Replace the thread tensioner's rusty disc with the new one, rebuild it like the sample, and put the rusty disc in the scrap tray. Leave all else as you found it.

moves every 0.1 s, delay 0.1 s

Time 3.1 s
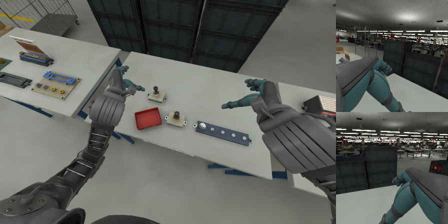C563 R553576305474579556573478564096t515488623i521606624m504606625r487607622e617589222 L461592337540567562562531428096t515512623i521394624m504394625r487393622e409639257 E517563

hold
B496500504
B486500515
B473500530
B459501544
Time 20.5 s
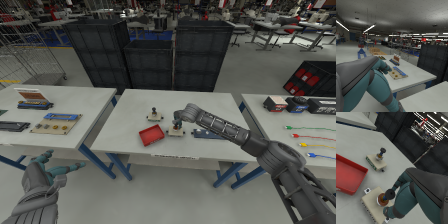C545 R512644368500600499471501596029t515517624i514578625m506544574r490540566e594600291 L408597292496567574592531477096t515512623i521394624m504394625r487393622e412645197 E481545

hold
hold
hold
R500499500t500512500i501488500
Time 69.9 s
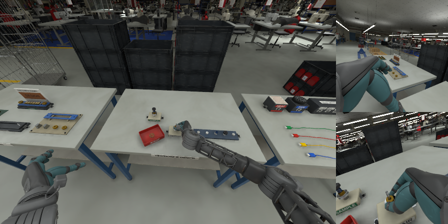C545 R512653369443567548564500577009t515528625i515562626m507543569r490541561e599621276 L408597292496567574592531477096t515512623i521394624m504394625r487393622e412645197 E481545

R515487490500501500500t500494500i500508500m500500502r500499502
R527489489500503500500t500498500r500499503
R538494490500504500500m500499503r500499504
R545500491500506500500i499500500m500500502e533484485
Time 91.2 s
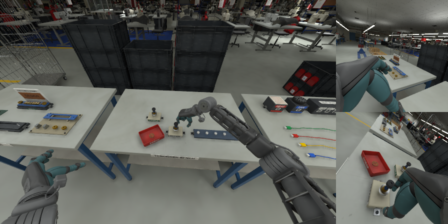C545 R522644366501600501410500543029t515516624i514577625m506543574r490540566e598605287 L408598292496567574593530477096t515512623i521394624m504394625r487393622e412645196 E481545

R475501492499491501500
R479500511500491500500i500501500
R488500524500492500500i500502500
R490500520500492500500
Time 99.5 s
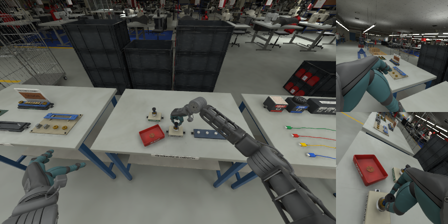C545 R511645370500600500414500552011t514528624i515564625m507544564r490542557e589607290 L408598292496567574592531477096t515512623i521394624m504394625r487393622e412645196 E481545

R501500500500529499500t503520494i504479493m500501499r500502499e504510494
R501501500500542499500
R502500501500547500500
R503500501500548500500t506520494
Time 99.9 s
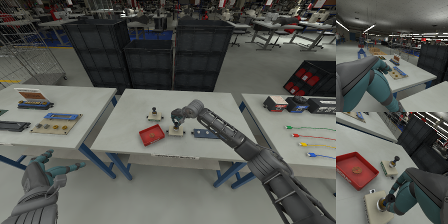C545 R510645369500600500445500583011t512529624i518564625m507545563r490543555e590610288 L408597292496567574592531477096t515512623i521394624m504394625r487393622e412645197 E481545

R503501501500548499500
R502501500500548499500t510519494i501479492
R501501499500548499500
R500500499500541499500e468496507
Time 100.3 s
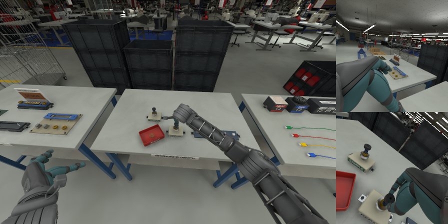C545 R511645370499600500512500599010t510529623i518563625m507545563r490544555e581613289 L408597292496567574592531477096t515512623i521394624m504394625r487393622e412645197 E481545

R500500499500528499500t512520494
R500500499500519499500
R500500498500516500500t515520494i501481493
R500500498500516500500
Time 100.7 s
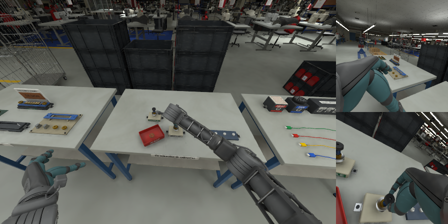C545 R511645370500600501549499587010t509529623i518563625m507545563r490544555e570613291 L408598292496567574592531477096t515512623i521394624m504394625r487393622e412645196 E481545

R500500500500496500500
Rt516520493
hold
hold
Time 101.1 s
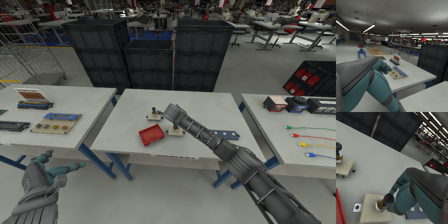C545 R511645370500600501548499588011t512528624i517563625m507545563r490544555e570613291 L408598292496567574592530477096t515512623i521394624m504394625r487393622e412645197 E481545

hold
Rt510514496i501488496
R499499500t502503499i500497499
Rt500498500i500501500
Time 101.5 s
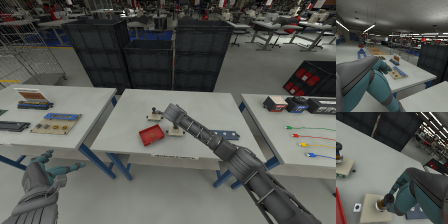C545 R511645370500600501548499588011t512528624i517563625m507545563r490544555e570613291 L408598292496567574592531477096t515512623i521394624m504394625r487393622e412645196 E481545

R499498500t500497500i500503500
R500497500t501494500i500506500m500500501r500499501
R500495499t502482500i499520499m500499505r500498505
R500485499t503485501i499518500m500498507r500497506
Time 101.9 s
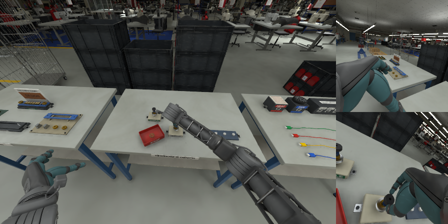C545 R511644370500600501548499587020t512522624i517569625m507545563r490543556e570613291 L408598292496567574592531477096t515512623i521394624m504394625r487393622e412645196 E481545

R501474497501500500500i498511500m499499507r500498507
R504474492506497501500m499500506r500499505
R506481485511495501500r500500504
R508487479514493502500m500500503
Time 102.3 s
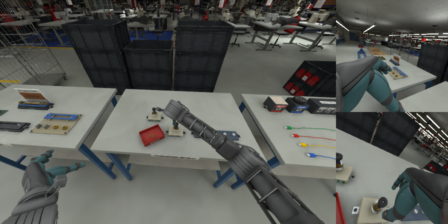C545 R512634368499600507546494589040t514509624i515584625m506543572r490540564e572611292 L408597292496567574592531477096t515512623i521394624m504394625r487393622e412645196 E481545

R508489476516492503500e540508487
R509490476517492503500
R510490476517492503500
R509490475516491503500
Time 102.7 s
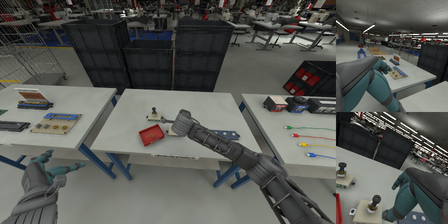C545 R515629359493595531536474589040t515509625i515584625m506543574r490540566e588615286 L408597292496567574592530477096t515512623i521394624m504394625r487393622e412645197 E481545

R508491475516491503500
R509491476516492502500
R508492478516493502500
R507493481514494502500e527492485
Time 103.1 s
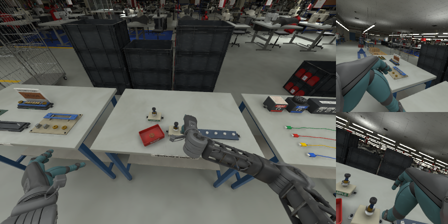C545 R518624349484584551527454585040t515509625i515584625m506543574r490540566e604615278 L408597292496567574592530477096t515512623i521394624m504394625r487393622e412645197 E481545

R505494485510495502500
R503496492505497501500
R501499498502499501500
hold
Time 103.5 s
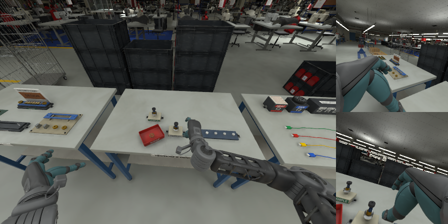C545 R520622344479577560523444579040t515509625i515584625m506543574r490540566e613613272 L408598292496567574592531477096t515512623i521394624m504394625r487393622e412645197 E481545

hold
hold
hold
hold
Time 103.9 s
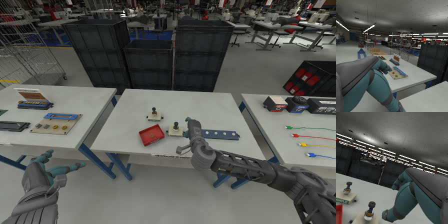C545 R520622344479577561523444579040t515509625i515584625m506543574r490540566e613613272 L408598292496567574592531477096t515512623i521394624m504394625r487393622e412645196 E481545

hold
hold
hold
hold
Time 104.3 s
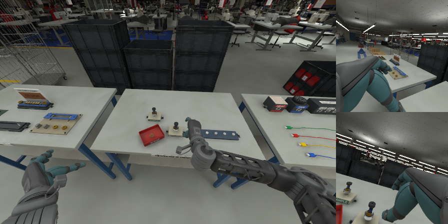C545 R520622344479577561523444579040t515509625i515584625m506543574r490540566e613613272 L408598292496567574592531477096t515512623i521394624m504394625r487393622e412645197 E481545

done
